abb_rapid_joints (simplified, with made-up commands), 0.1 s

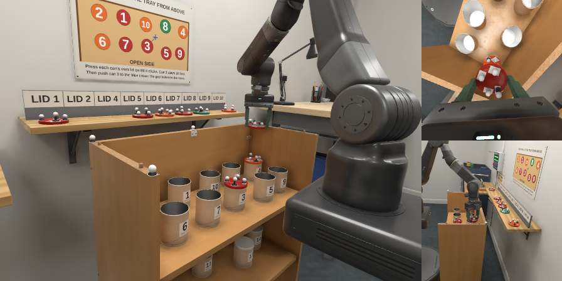R joints 23 38 87 -2 51 37, 496 -262 241, 3 -5 -100, 85 53 0, 70. Torso joints 386. Base. Camera -37 589 390, 66 -72 -22, -73 -68 4
MoveAbsJ [22.8,38.4,87.5,-2.3,51.3,36.6], v10, fine, tool0;
g_MoveTo 70.3;
Set_torso [385.5];
Set_base [0.0,0.0,0.0];

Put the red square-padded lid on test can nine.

MoveAbsJ [24.4,37.7,95.9,-2.6,43.8,35.4], v400, fine, tool0;
g_MoveTo 67.2;
Set_base [0.0,0.2,0.0];
